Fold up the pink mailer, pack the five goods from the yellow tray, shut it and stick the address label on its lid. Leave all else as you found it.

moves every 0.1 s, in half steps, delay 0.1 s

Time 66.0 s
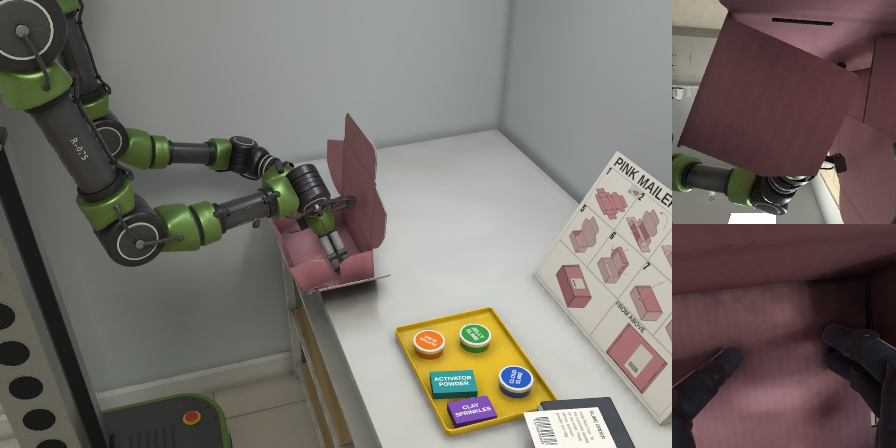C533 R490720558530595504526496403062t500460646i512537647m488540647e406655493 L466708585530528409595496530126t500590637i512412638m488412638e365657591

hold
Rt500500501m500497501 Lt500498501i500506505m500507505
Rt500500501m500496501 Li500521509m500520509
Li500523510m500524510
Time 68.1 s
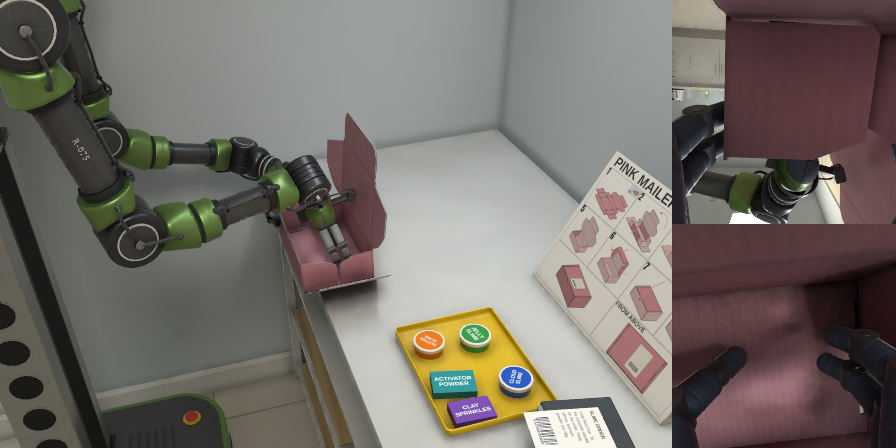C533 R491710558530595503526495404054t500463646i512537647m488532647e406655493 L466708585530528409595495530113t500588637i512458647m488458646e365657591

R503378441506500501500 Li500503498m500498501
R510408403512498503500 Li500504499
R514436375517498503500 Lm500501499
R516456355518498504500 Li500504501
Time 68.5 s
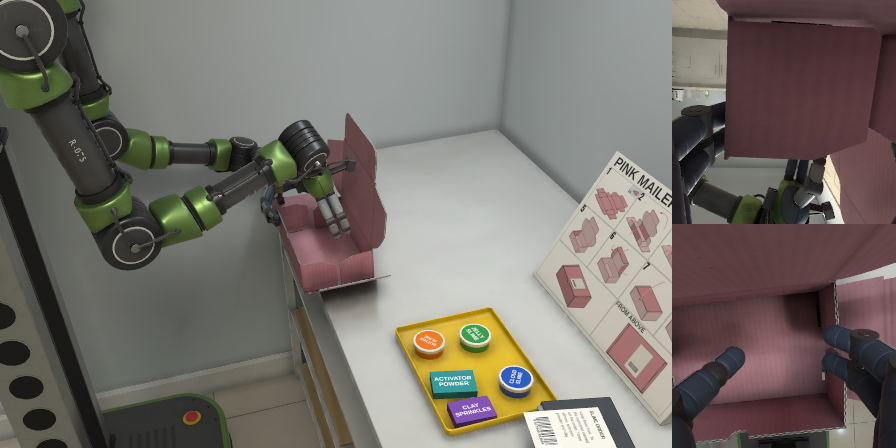C533 R491692549529595507526499404059t500461645i512537647m488537647e404656489 L466708585530528409595496530114t500589637i512459646m488456647e365657591

R518466349520500503500
R519472347520500503500
R523478348521498504500
R528494348523498505500
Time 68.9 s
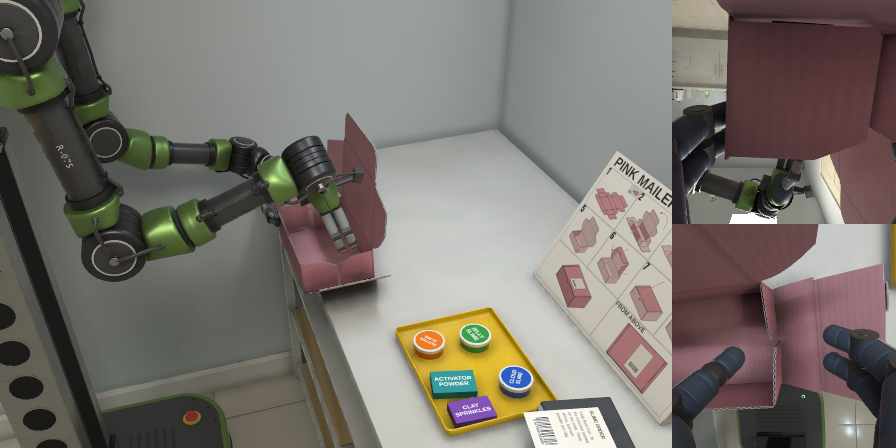C533 R494686527528594518527510404059t500461645i512537647m488537647e401656484 L466708585530528409595496530113t500589637i512459647m488458646e365657591

R534512349523498505500
R539530353525498506500
R542542359523498505500
R537564379520498505500
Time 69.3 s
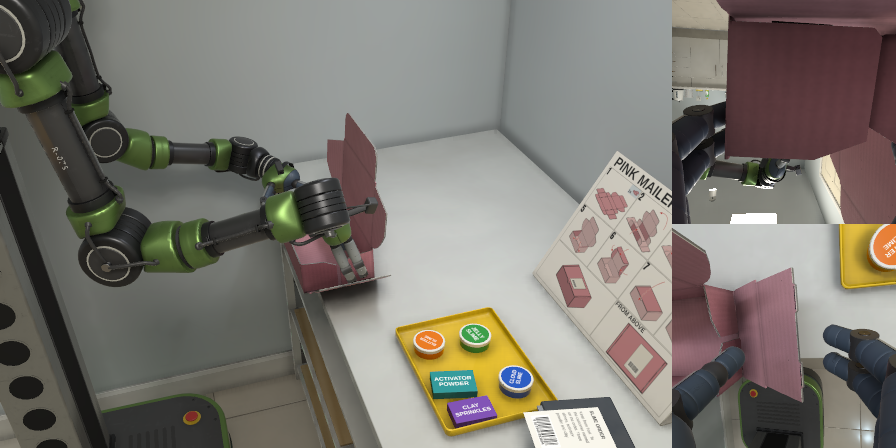C533 R499688504525592530528523407059t500461645i512537647m488537647e407655480 L466708585530528409595496530113t500589637i512459647m488458646e365657591

R530584406516498505500
R519598439512498503500
R510604464
R501598487
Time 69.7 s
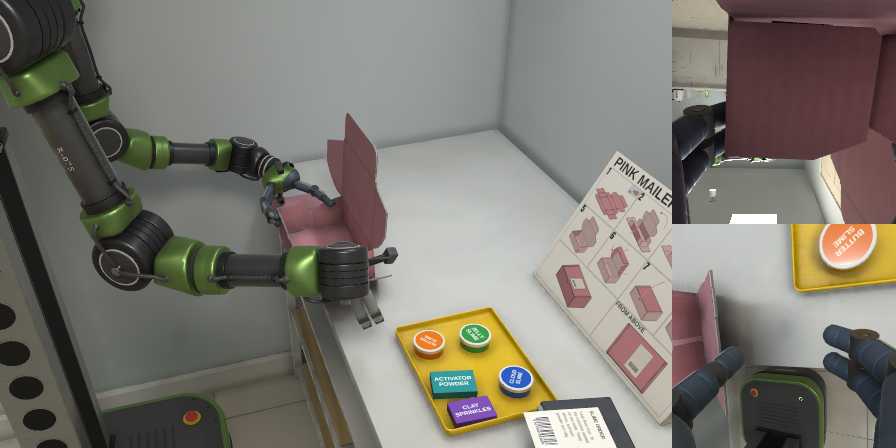C533 R504701490522589540528533410059t500461645i512537647m488537647e414653475 L466708585530528409595496530113t500589637i512459647m488458646e365657591

R496584502500500500500
R490550524
R486512541
R483476551
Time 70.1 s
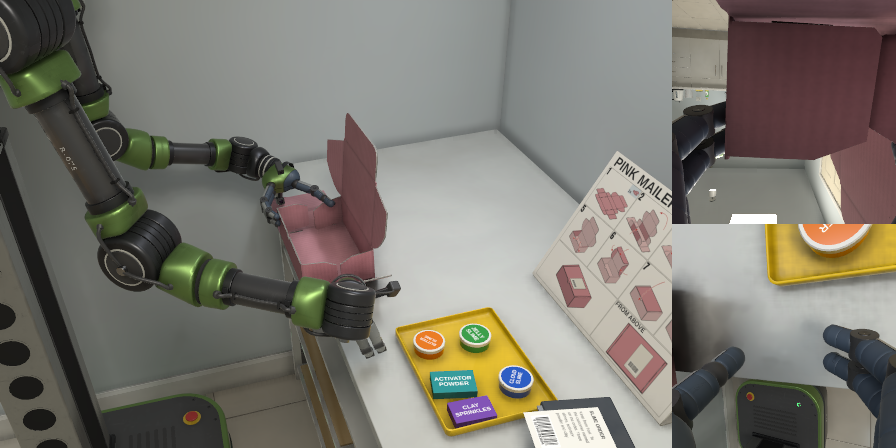C533 R504713490522589540529534410059t500461645i512537647m488537647e415653476 L466708585530528409595496530113t500589637i512459647m488458646e365657591

R482452552
R482442552
R483440555
R482442559
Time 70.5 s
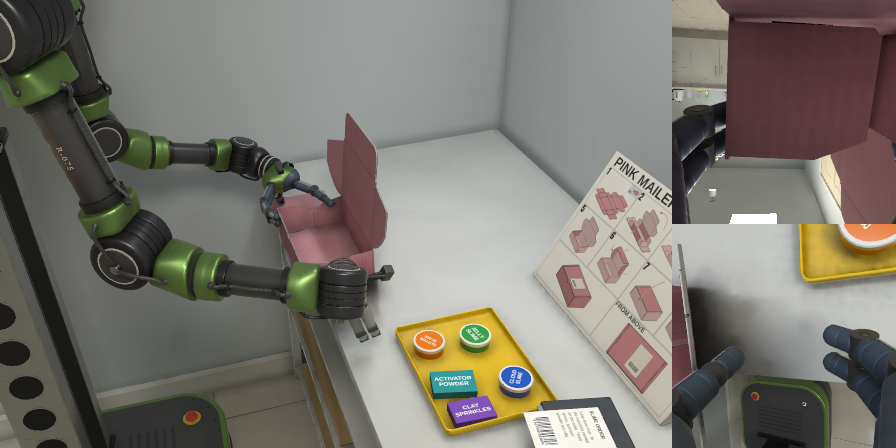C533 R501706498522589540528533410059t500461645i512537647m488537647e410655478 L466708585530528409595496530113t500589637i512459647m488458646e365657591

R480448563
R478454566
R476460570
R477466572504500500500
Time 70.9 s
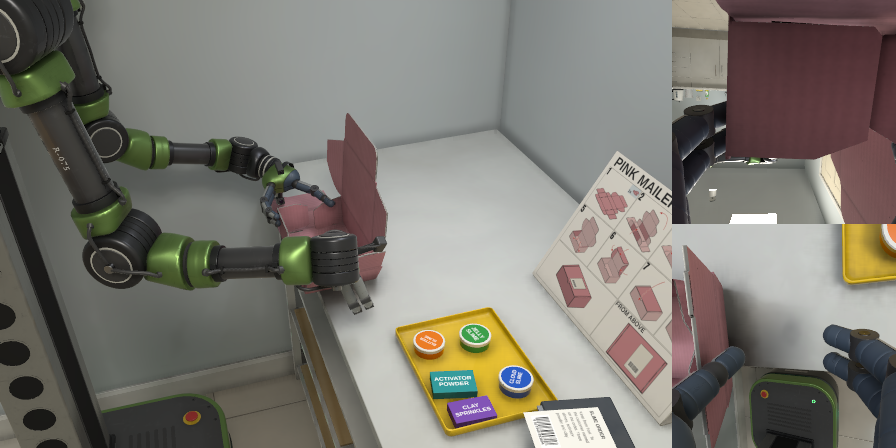C533 R499698508522589540528533410059t500461645i512537647m488537647e405656481 L466708585530528409595496530113t500589637i512459647m488458646e365657591

R477470575506498501500t500499500
R476476577509498501500
R475480579
R475486579506498501500
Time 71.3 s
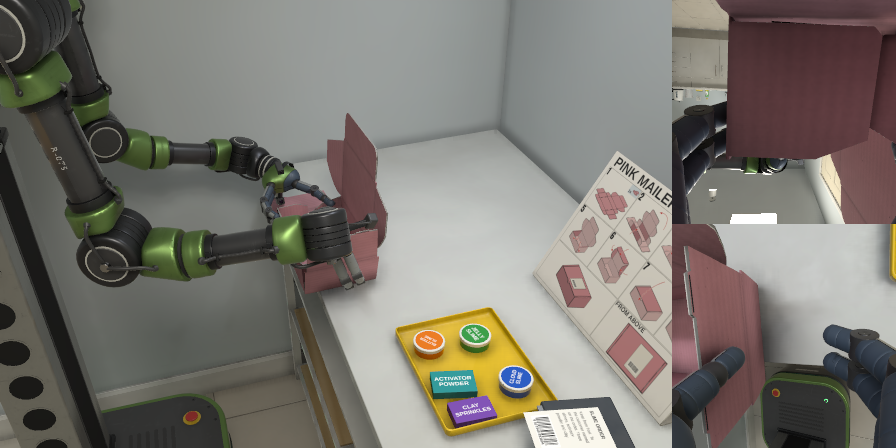C533 R495694520521588542529536411059t500461645i512537647m488537647e402656483 L466708585530528409595496530113t500589637i512460647m488458646e365657591

R475492579
R473502578500496500500
R473514578495494497500
R476530570484492495500t500498501
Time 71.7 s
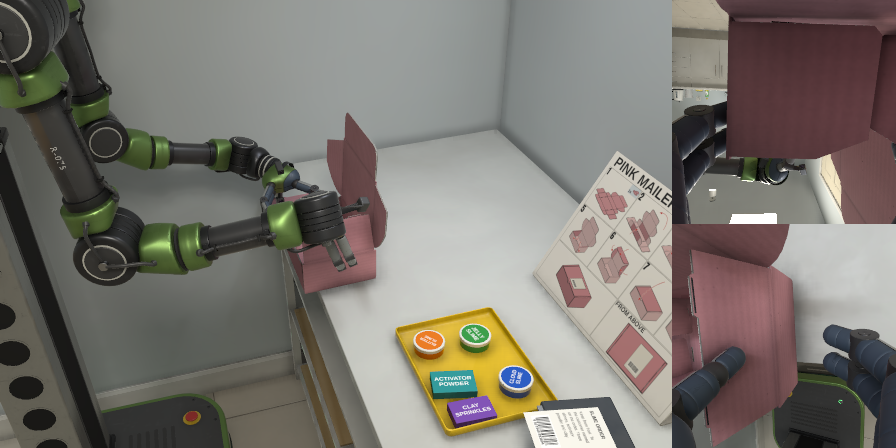C533 R492693532520588543530537412058t500463645i512537647m488537647e400657484 L466708585530528409595496530113t500589637i512460647m488458646e365657591

R479548560474494493500
R484562542464500490500t500496501
R487572525458506488500
R492574502459510486500t500497500
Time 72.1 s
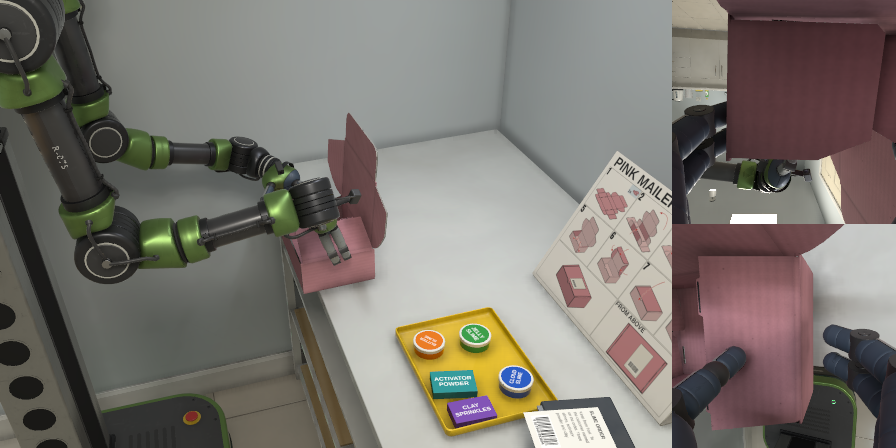C533 R489702541523593528532520408060t500460646i512537647m488537647e399657485 L466708585530528409595495530113t500589637i512460647m488458646e365657591

R497572486462510489500
R499552483473508490500
R501530487
Rt500501500
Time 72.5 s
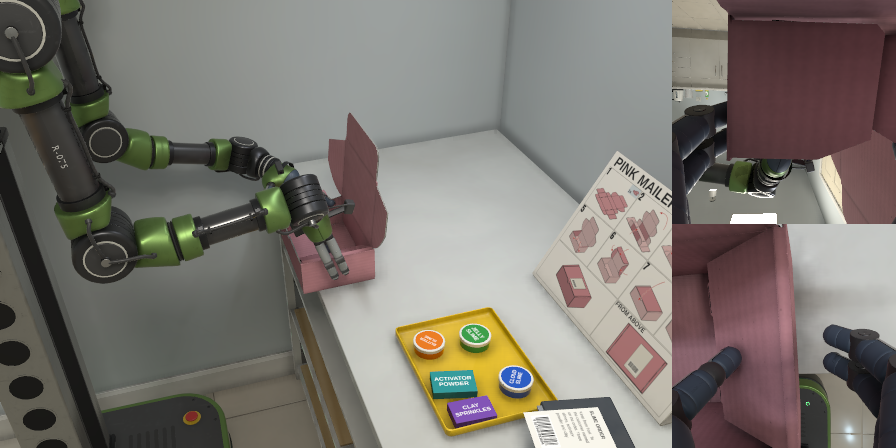C533 R489710539529595513529504404062t500458646i512537647m488537647e397657485 L466708585530528409595495530113t500589636i512460647m488458646e365657591

Rt500502500
Rt500503500
hold
Rt500503500
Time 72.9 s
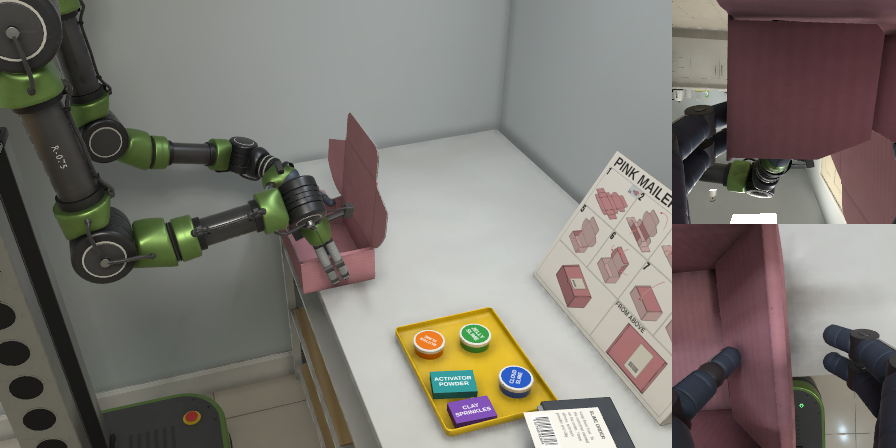C533 R489711538530595511528502404062t500459646i512537647m488537647e397657485 L466708585530528409595495530113t500589636i512460647m488458646e365657591

Rt500501500i500498500m500498500
R501502498499500502500t500500499i500495500m500495500
R501506498501500503500t500499500
R499510497501500506500i500495500m500495500
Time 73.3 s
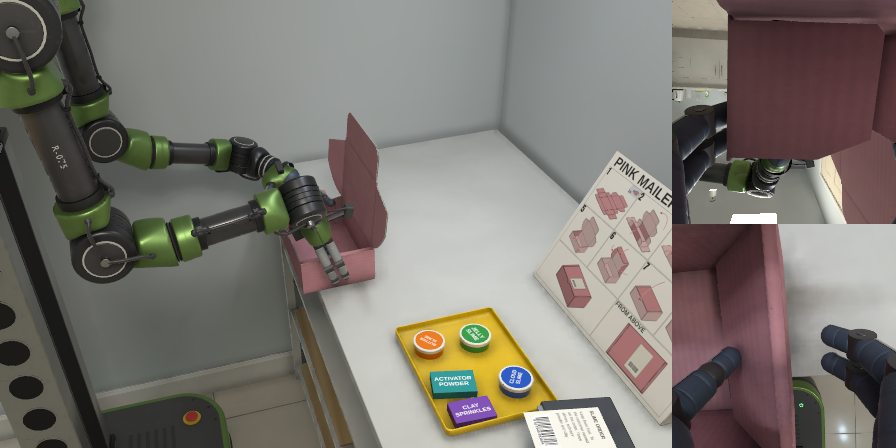C533 R489712538529595511528502404059t500458645i512534647m488534647e397657485 L466708585530528409595495530113t500589636i512460647m488458646e365657591

R499512497501498506500t500501500i500495500m500495500
R498512499501498506500t500501500i500495500m500495500
R498512499501498506500t500501500i500494500m500495500
R498512499i500494500m500495500
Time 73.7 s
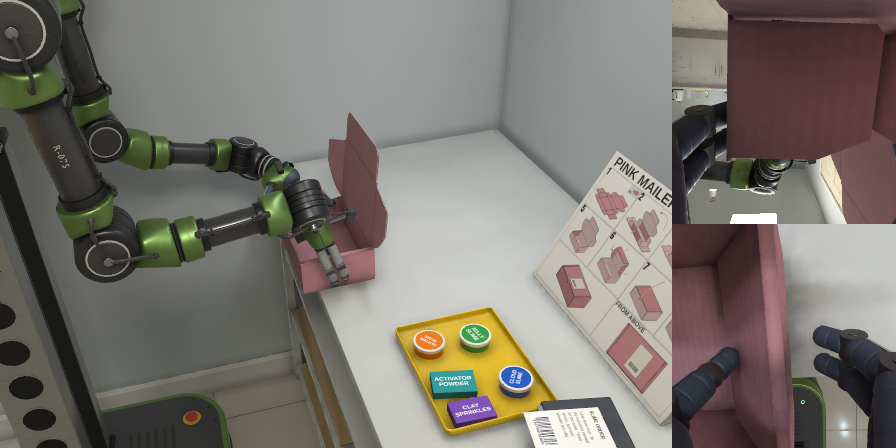C533 R489713538526596512529504404054t500458645i512528647m488529647e398657486 L466708585530528409595495530113t500589636i512460647m488458646e365657591

R499512497501500506500i500494500m500495500
R498510496502498504500i500494500m500495500
R496508495504498505500i500494500m500495500
R493506496507498504500i500494500m500495500
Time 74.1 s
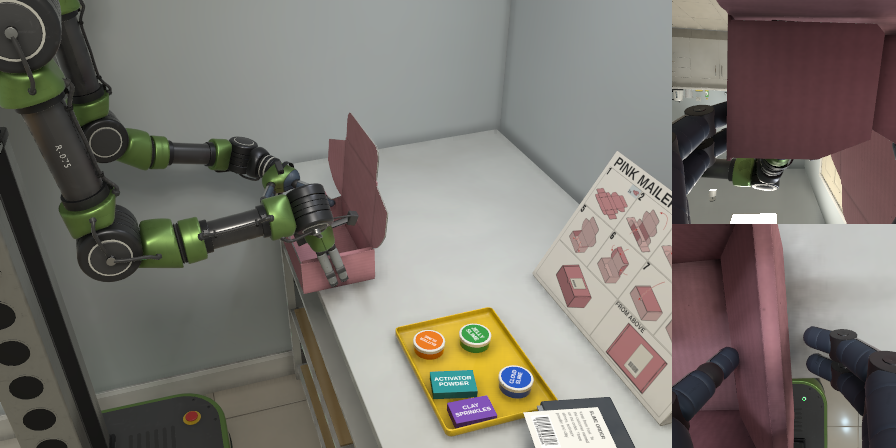C533 R489715538523596514530507405047t500457645i512520647m488522647e399657486 L466708585530528409595495530113t500589636i512460647m488458646e365657591

R491504495510498504500i500494500m500495500
R491504495511498502500t500501500i500494500m500495500
R491504495511496502500i500494500m500495500
R493504493t500501500i500494500m500495500
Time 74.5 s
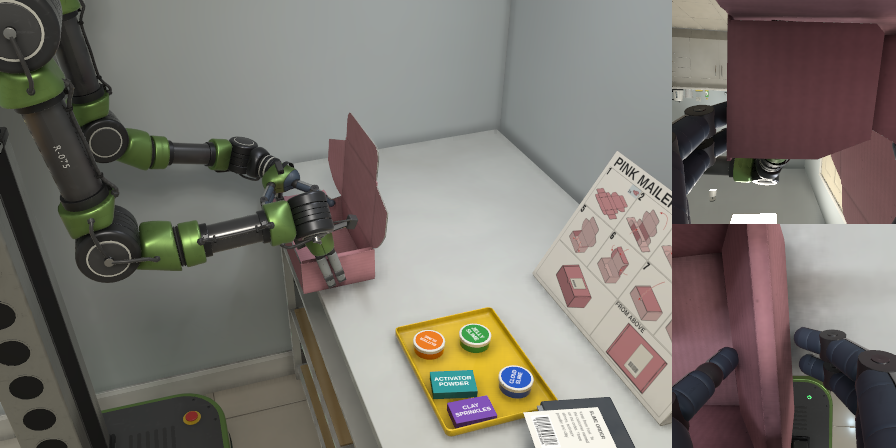C533 R488716538522596519530512405042t500457645i512514647m488517647e399657485 L466708585530528409595495530113t500589636i512460647m488458646e365657591

R495504492i500494500m500495500
R497504493t500501500i500494500m500495500
R499504494t500501500i500494500m500495500
Ri500495499m500495500
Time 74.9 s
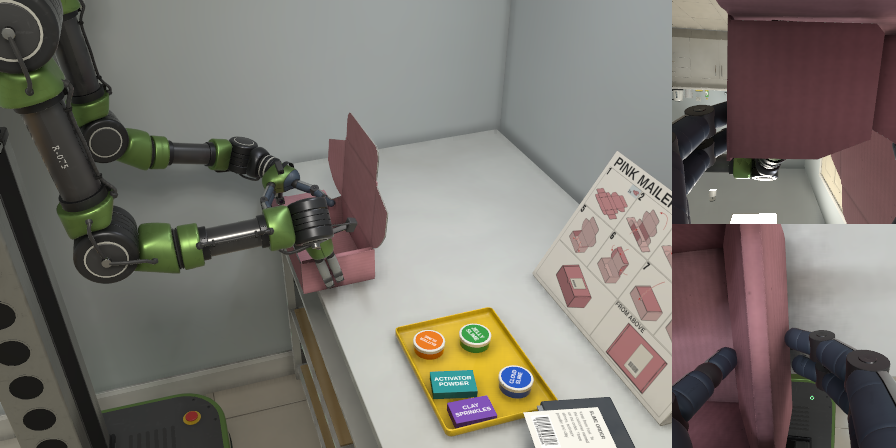C533 R487716537521595521531514406036t500456645i512507647m488511647e398657485 L466708585530528409595495530113t500589636i512460647m488458646e365657591

R500502496t500501500i500499499m500495500
R500502496m500494500
R501502494t500510499i500493497m500494497
R500502493t500524496i500483492m500486492
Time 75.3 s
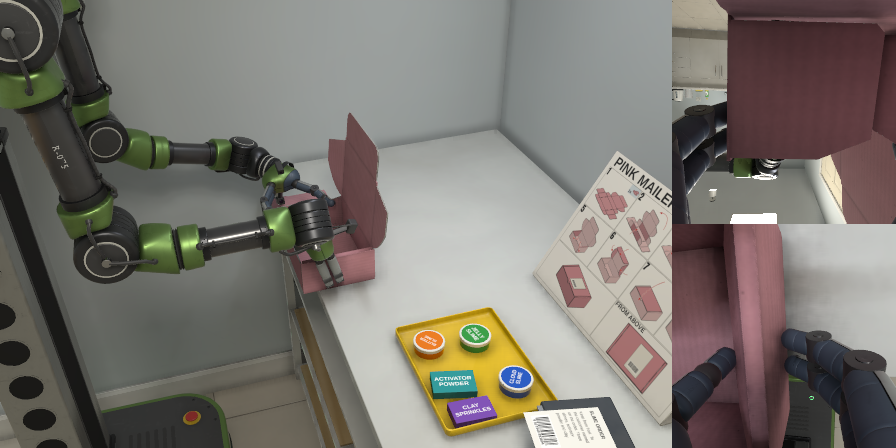C533 R487717536521596521531514406032t500457645i512506646m488505647e399657485 L466708585530528409595495530113t500589636i512460647m488458646e365657591

R500502493500500500500t500536491i500475487m500479487
Rt500530491i500477487m500480488
Rt500524491i500477488m500479490
hold
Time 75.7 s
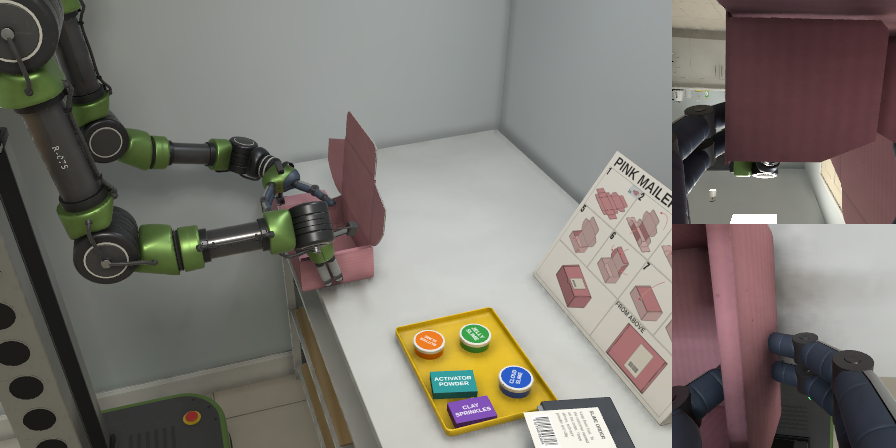C533 R488717535521596521531513406004t500475642i512496643m488496641e398657485 L466708585530528409595495530114t500589636i512460647m488458646e365657591

Rt500523491
R499498502i500479487
hold
Ri500482488m500484490
Rt500519493i500485491m500488493
Rt500515495i500488493m500490495
Rt500512497i500489494m500491496
Rt500510498m500493497
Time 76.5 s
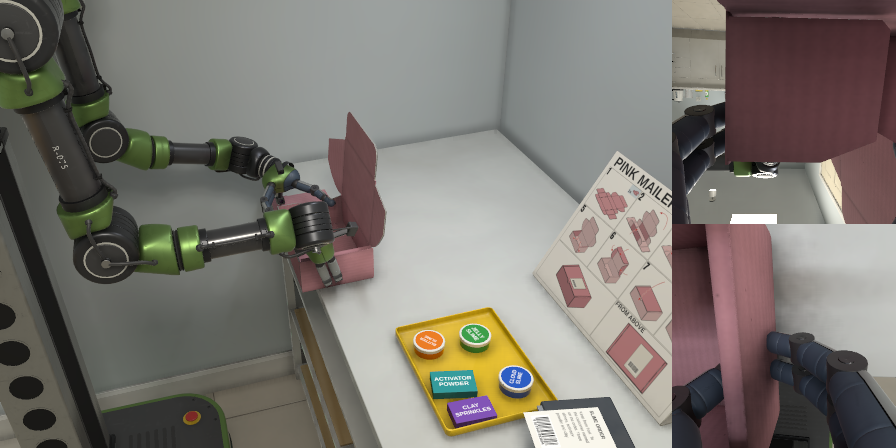C533 R487717535521596520531513406005t500473644i512495644m488495644e398657485 L466708585530528409595495530114t500590636i512460647m488458646e365657591

Rt500509497i500490494m500494497
Rt500509498i500490495m500494498
Rt500508498i500491495m500495498
hold
Rt500508498m500496498 L498500499i500499500
Rt500507498i500492495 L498474511499500506500t500499501
L498436527499500513500t500501500
Rt500510497 L496416537518502513500t500502498i500499500m500498500
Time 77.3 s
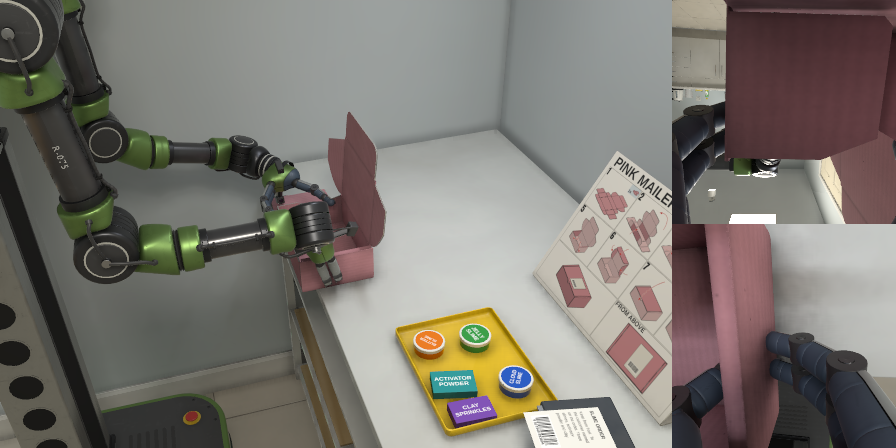C533 R488717536521596521531513406005t500472644i512495644m488494644e399657485 L466704587529529409595499530114t500590637i512459647m488458646e364657591

Ri500493496 L490418539543506510500t500503498i500498500m500497500
L491440530563514497500t500499500i500496500m500495500
L496460521572526483500t500497502i500488500m500488500
L508474514571536473500t500494504i500481500m500481500
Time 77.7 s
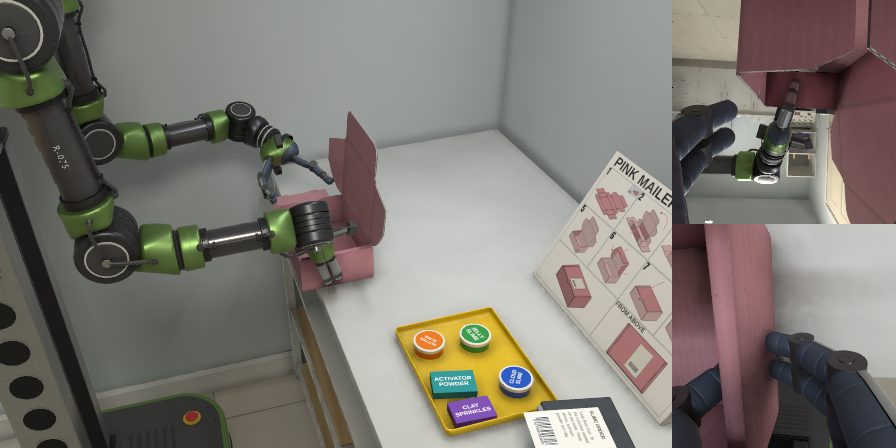C533 R487717535521596521531513406005t500472644i512495644m488494644e398657485 L465696591524552418597491523120t500590636i512454647m488452647e361657589

L514482511569544468500t500494505i500478500m500480500
L516488508567548464500t500493505
Rm500497499 L517490506565550463500t500493504
L516492505565550463500t500493504
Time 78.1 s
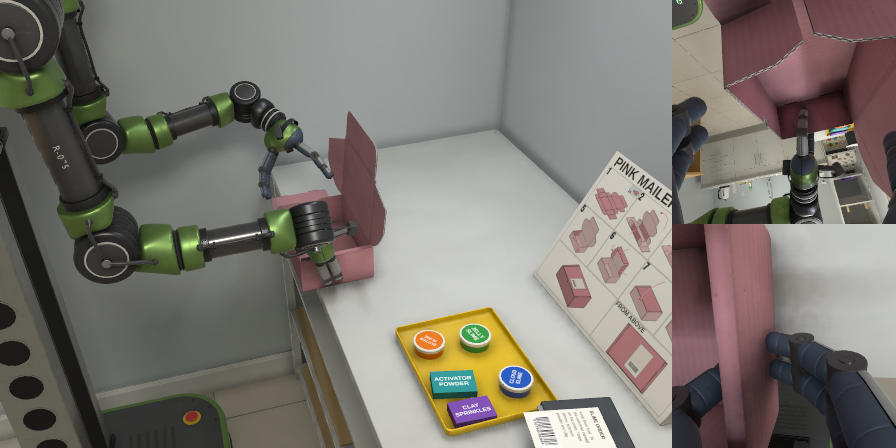C533 R488717536521596521531513406005t500473644i512495644m488494644e399657485 L468694593518575436595471492126t500582642i512433647m488432647e364657590

L517494503564552462500t500493504
L518494502564552462500t500493503
L519496500564552462500t500493502
L520496498564552462500t500493501
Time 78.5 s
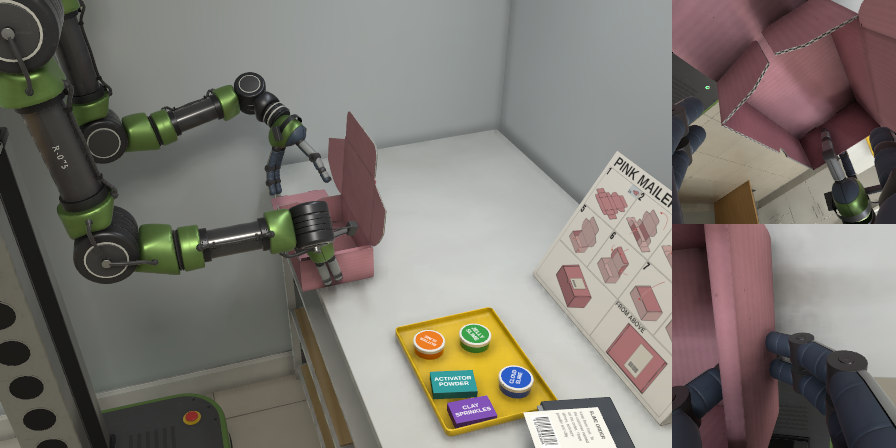C533 R488717535521596521531513406005t500473644i512495644m488495644e398657485 L470694594521589460581461455124t500573646i512433647m488432647e365657591

L520498494564552462500t500496500
L523498486564552462500
L526500476564550462500
L536504454555542468500
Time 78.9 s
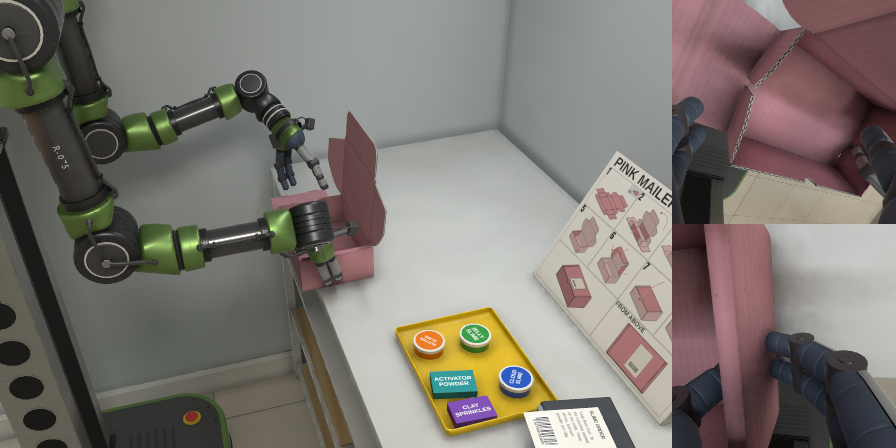C533 R488717535521596521531513406005t500473644i512495644m488495644e398657485 L475694593534593487553470420120t500569646i512433647m488432647e365657590

L544508424541528476500
L554514397525516487500
L557516380513504494500
Rm500498499 L557516373
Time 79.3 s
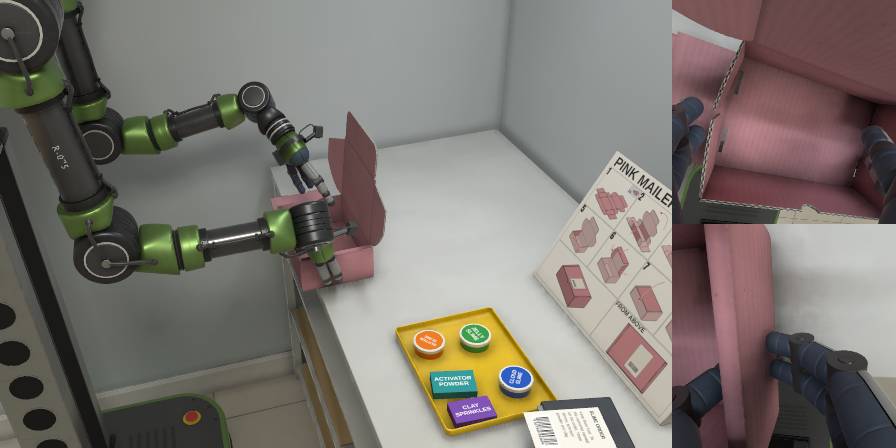C533 R488717535521596521531513406005t500473644i512495644m488495644e398657485 L482696581540592497543479412120t500569646i512433647m488432647e367657590

L556516370503496499500
L548524384500496500500
L537534405498496499500
L522532438
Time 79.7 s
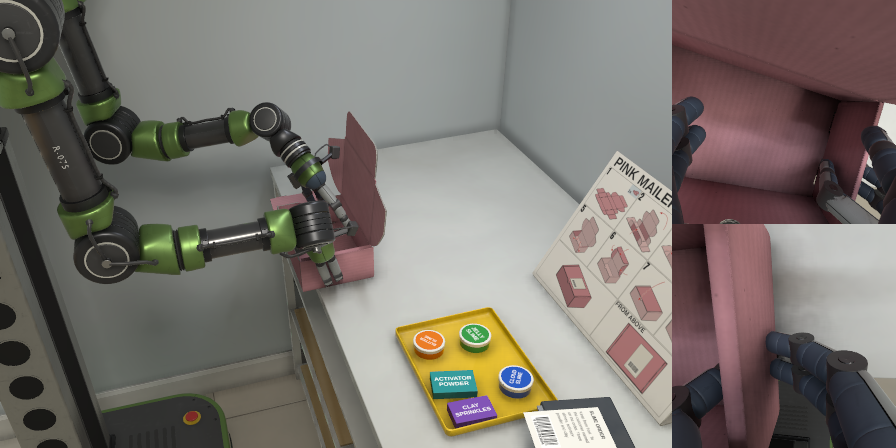C533 R488717535521596521531513406005t500473644i512495644m488495644e398657485 L491701561540592500545480413120t500569646i512433647m488432647e375656588

L509522466498498499500
hold
hold
hold
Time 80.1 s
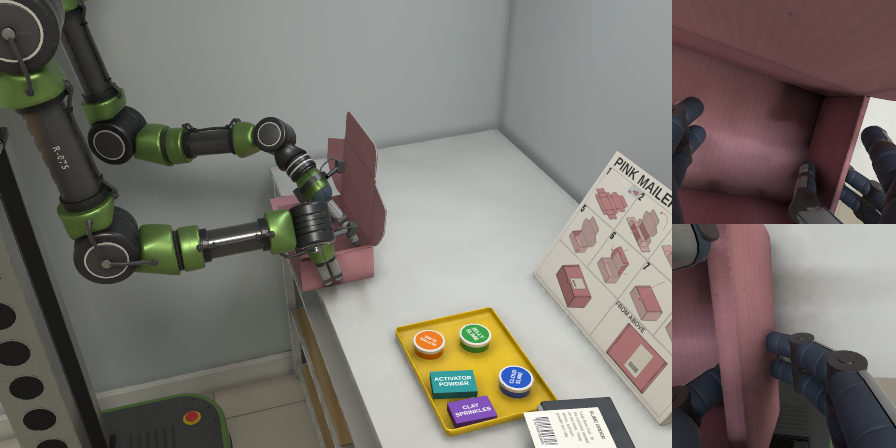C533 R488717535521596521531513406005t500473644i512495644m488495644e398657485 L492703558540592500546480413120t500569646i512433647m488432647e376656587

hold
hold
hold
L497496501
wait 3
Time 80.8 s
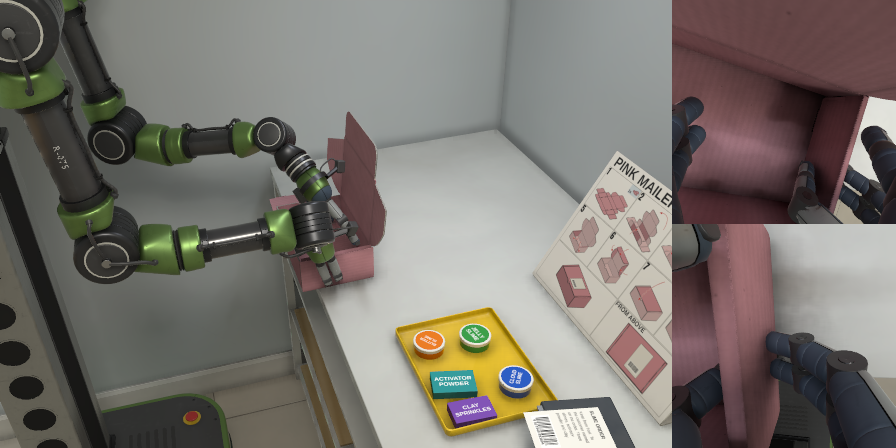C533 R488717535521596521531513406005t500473644i512495644m488495644e398657485 L492702558540592499546479413120t500569646i512433647m488432647e376656587

L497506498500502500500
L495516497
Rm500498500 L494522499
L494522501
L495522504
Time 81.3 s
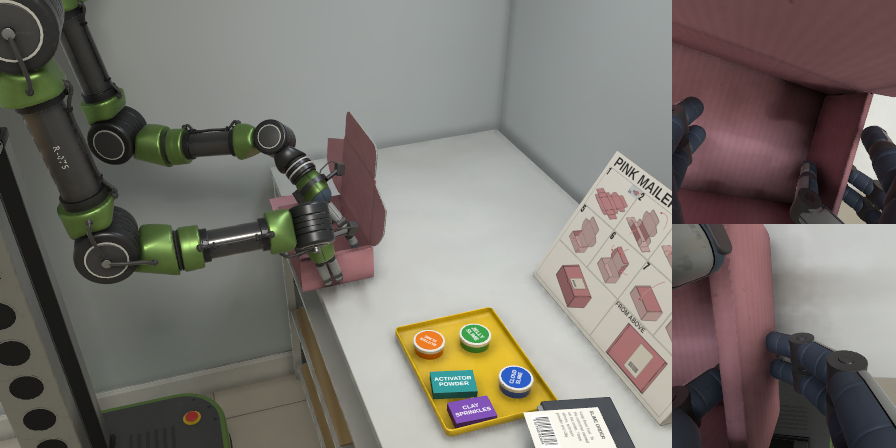C533 R488717535521596521531513406005t500473644i512495644m488496645e398657485 L491705558540592499545480413120t500569646i512433647m488432647e376656588

L497522505
L496522507
L495524509
L494526510t500496501
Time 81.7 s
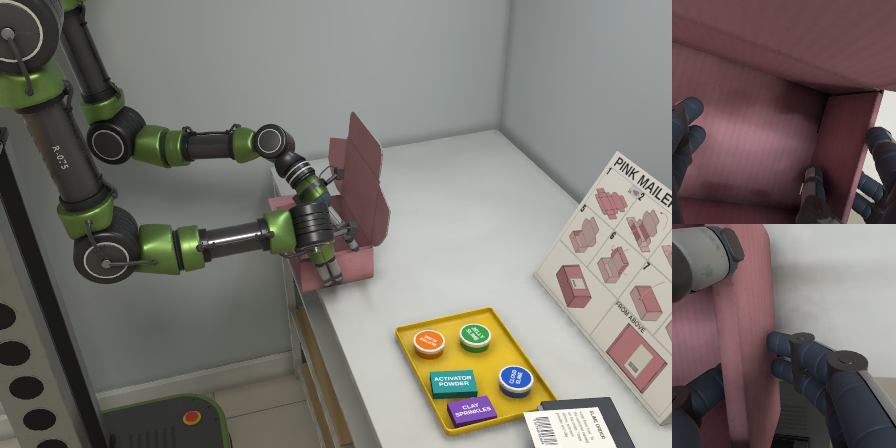C533 R487717535521596521531513406005t500473644i512495644m488496645e399657485 L491707558541591498545478413124t500573644i512433647m488432647e375656588

L493528515t500494502
Lt500491503
Rm500496498 Lt500489504
Lt500486505
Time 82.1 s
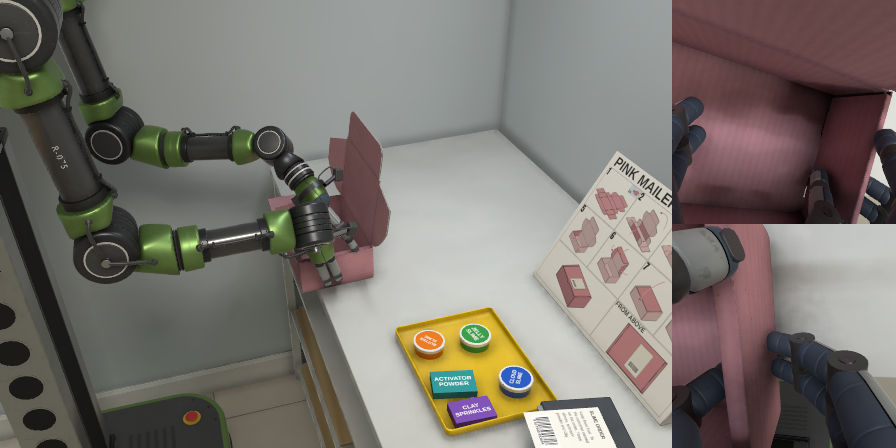C533 R487717535521596520531513406006t500473644i512495644m488496645e399657485 L491708560542591496544476413126t500578642i512433647m488432647e374656588

Lt500484506
Lt500482506
Lt500480507
Lt500478507
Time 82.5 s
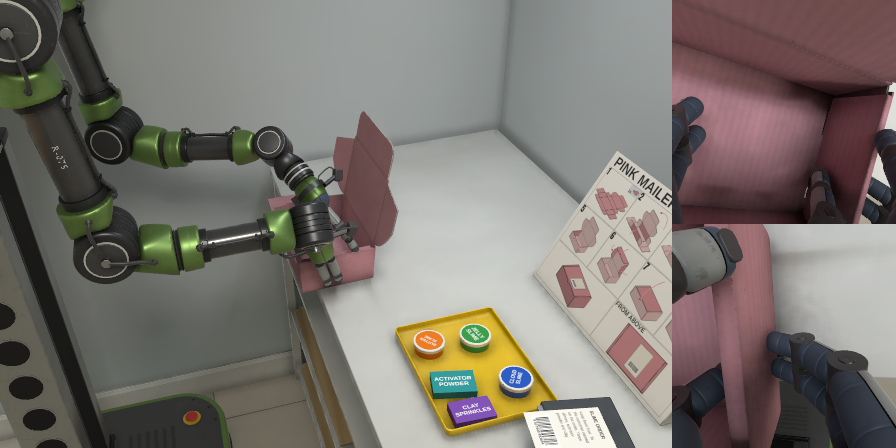C533 R487718535521596520531513406005t500473644i512495644m488496645e399657485 L491708560542590496544475414126t500578642i512433647m488432647e374656588

L494520506t500477507
L495520509t500476507
L494522510t500475507
L493522512t500474507
